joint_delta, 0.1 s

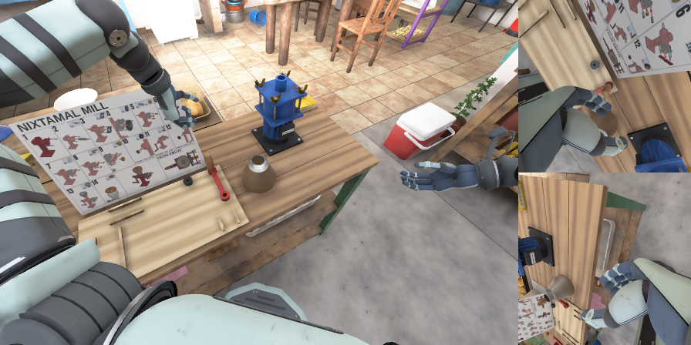R joints 135 57 15 84 -1 -65 59, 495 -304 189, 0 100 0, 19 0 -98, 44, tips 12 11 105, 18 68 105, 3 68 105, -10 68 102. L joints 137 49 52 88 72 -34 105, 530 292 250, 70 -41 -58, 58 -15 80, 44, tips 12 -11 104, 20 -67 105, 6 -67 106, -9 -34 55. Torso joints 683. Base. Camera 109 0 609, 57 14 -81, 23 -97 -1

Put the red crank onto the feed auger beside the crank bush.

R499500500500500500500499t500500500i500500500m500501500r500500500 L503427434462494423599501t500500500i500500500m500500500r500500500 B500500500
